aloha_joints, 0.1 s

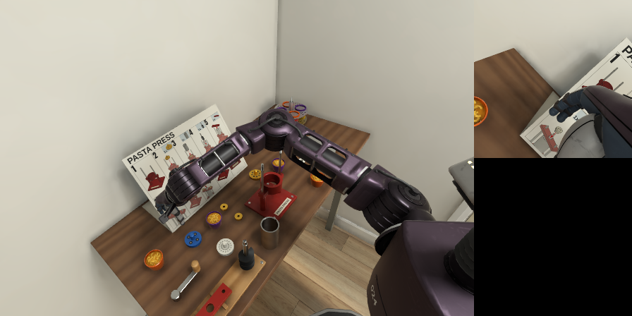R joints 109 42 -115 88 68 -71 82, 607 -237 156, -1 -1 -100, 86 -50 -1, 68, tips 12 -1 105, 20 79 105, 5 80 105, -9 33 56, -18 33 50. Torso joints 598. Base. Camera 333 175 739, 12 -75 -65, -99 -9 -8
[1.904, 0.727, -2.007, 1.540, 1.179, -1.237, 1.433, 0.84, 0.012, -0.001, 0.105, 0.020, 0.079, 0.105, 0.005, 0.080, 0.105, -0.009, 0.033, 0.056, -0.018, 0.033, 0.050, 0.598, 0.000, 0.000, 0.000]

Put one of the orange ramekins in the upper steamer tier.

[1.817, 0.608, -2.003, 1.410, 1.159, -1.177, 1.448, 0.84, 0.013, -0.001, 0.105, 0.020, 0.080, 0.105, 0.005, 0.080, 0.105, -0.009, 0.033, 0.056, -0.018, 0.033, 0.050, 0.599, 0.000, 0.000, 0.000]
